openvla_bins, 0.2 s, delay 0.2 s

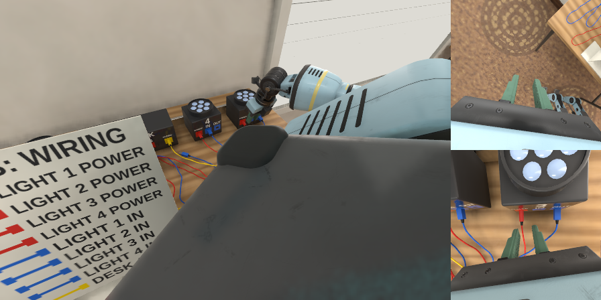R 114 -134 759, -20 41 89, 82 -43 39, 26. L -464 498 -135, -29 49 82, 54 -62 57, 30. Base. Head -58 48. Camera 565, 0 -67 -74

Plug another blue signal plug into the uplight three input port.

93 142 115 128 115 113 60 128 128 128 128 128 128 70 128 128 128 128 128
